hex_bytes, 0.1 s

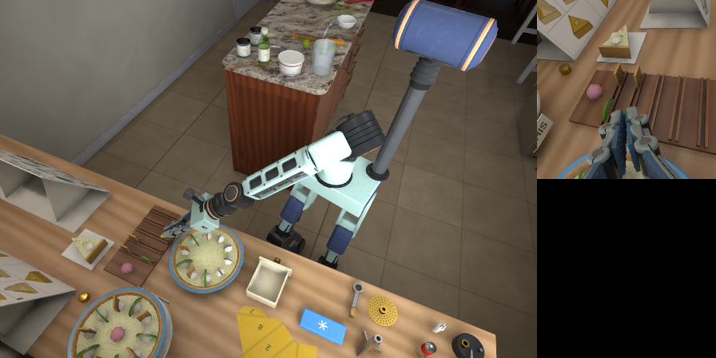R -279 858 470, -79 62 -5, -7 0 100, 3. Base. Camera 979, 2 78 62, 100 -3 0

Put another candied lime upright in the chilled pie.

7C28077798C4800777FFF800800800
